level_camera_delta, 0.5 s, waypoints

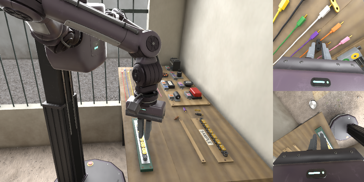R 34 403 514, 0 100 0, -95 0 33, 10. L 80 572 1576, 0 100 0, 65 0 76, 20. Base. Camera 596, 1 44 90, 100 -2 0

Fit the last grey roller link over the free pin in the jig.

R500500500500500500500 L498499498500500500480 B500500500
